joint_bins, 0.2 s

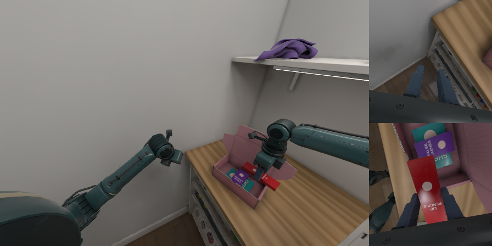R joints 93 33 -101 86 93 -81 -2, 514 -155 168, -1 0 -100, 82 -57 0, 39. L joints 25 31 -27 115 26 -95 34, 498 213 131, 50 -1 -87, -3 -100 0, 25. Torso joints 501. Base. Head 19 31. Camera 115 29 593, 81 28 -51, 32 -95 0

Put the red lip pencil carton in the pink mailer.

116 95 124 81 129 137 101 79 129 128 128 129 129 127 128 58 126 128 128 128 128 128
